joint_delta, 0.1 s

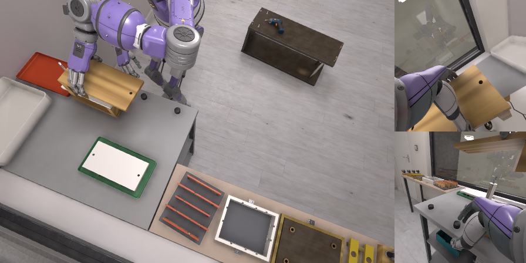R joints 51 33 -76 130 17 -51 56, 274 107 861, -18 46 -87, 76 62 17, 48, tips 15 15 124, 21 78 125, 4 79 125, -12 79 121. L joints 124 53 -87 126 64 -94 91, 482 171 1093, 2 -5 -100, -94 -34 0, 96, tips 15 24 117, 21 -116 117, 4 -116 119, -13 -116 116. Torso joints 450. Base. Camera 557 739 1721, -28 -22 -94, -68 73 3

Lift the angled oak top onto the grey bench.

R500500500500499500500499t500500500i500500500m500501500r500500500 L487610516512506547414500t499474508i500517506m500509502r500504501 B500500500
